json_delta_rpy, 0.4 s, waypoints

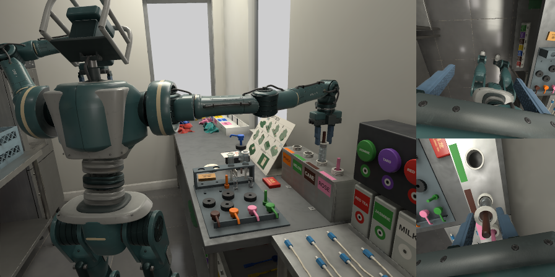R 237 -790 263, 0 0 -100, 26 -97 0, 40. L 322 144 487, 0 0 -100, 0 -100 0, 110. Base. Camera -817 -430 595, 96 9 -28, 8 -100 -5

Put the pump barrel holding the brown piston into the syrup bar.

{"right": {"position": {"x": -0.7, "y": -0.1, "z": -52.4}, "rotation": {"roll": 0.1, "pitch": 0.0, "yaw": 0.0}, "grip": 0.34}, "base": {"forward": -0.2, "left": -0.1, "turn_left": 0.0}}
